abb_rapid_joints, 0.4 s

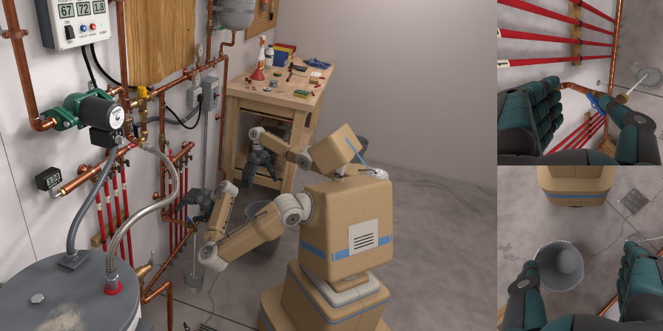R joints 108 0 18 24 -117 -61, 678 38 557, -38 -1 -93, 0 100 -1, 156, tips 0 -96 181, 43 93 184, 14 93 184, -14 93 184, -43 93 184. L joints 26 51 127 11 -102 67, 601 473 512, 51 50 -70, -50 -49 -71, 74, tips 0 51 181, 43 -48 184, 14 -48 184, -14 -48 184, -43 -48 184. Torso joints 72. Camera -725 928 1614, 75 -43 -50, -44 -89 10
T_ROB_R: MoveAbsJ [107.7,0.5,18.0,23.8,-117.5,-61.2], vmax, fine, tool0;
T_ROB_R: g_MoveTo 156.4;
T_ROB_R: Set_thumb [0.0,-95.8,180.6];
T_ROB_R: Set_index [42.7,92.9,183.7];
T_ROB_R: Set_middle [14.2,92.9,183.7];
T_ROB_R: Set_ring [-14.2,92.9,183.7];
T_ROB_R: Set_little [-42.7,92.9,183.7];
T_ROB_L: MoveAbsJ [26.3,51.0,126.8,10.8,-101.8,66.6], vmax, fine, tool0;
T_ROB_L: g_MoveTo 74.0;
T_ROB_L: Set_thumb [0.0,51.4,180.7];
T_ROB_L: Set_index [42.7,-48.5,183.6];
T_ROB_L: Set_middle [14.2,-48.5,183.6];
T_ROB_L: Set_ring [-14.2,-48.5,183.6];
T_ROB_L: Set_little [-42.7,-48.5,183.6];
Set_torso [71.7];

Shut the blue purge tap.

T_ROB_R: MoveAbsJ [107.6,0.4,18.2,23.8,-117.5,-61.1], vmax, fine, tool0;
T_ROB_L: MoveAbsJ [20.8,60.0,128.5,17.2,-97.3,74.0], vmax, fine, tool0;
T_ROB_L: g_MoveTo 74.9;
T_ROB_L: Set_thumb [0.0,51.4,180.9];
T_ROB_L: Set_index [42.7,-48.3,183.6];
T_ROB_L: Set_middle [14.2,-48.3,183.6];
T_ROB_L: Set_ring [-14.2,-48.3,183.6];
T_ROB_L: Set_little [-42.7,-48.3,183.6];
